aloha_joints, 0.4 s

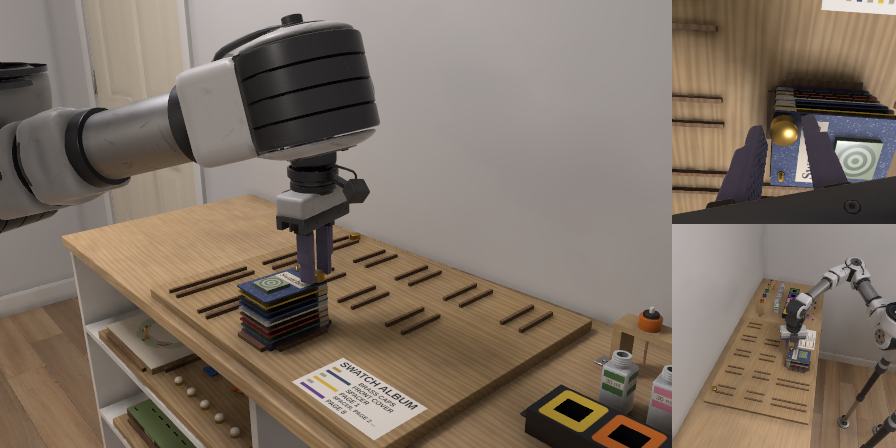R joints 68 105 -93 128 -80 79 131, 616 -28 107, 0 0 -100, -96 -29 0, 30. Torso joints 645. Base. Camera 127 -674 448, 60 73 -32, 77 -64 -2
[1.193, 1.832, -1.624, 2.235, -1.391, 1.373, 2.294, 0.27, 0.645, 0.000, 0.000, 0.000]

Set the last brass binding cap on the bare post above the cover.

[1.183, 1.854, -1.565, 2.208, -1.336, 1.411, 2.193, 0.30, 0.645, 0.000, 0.000, 0.000]
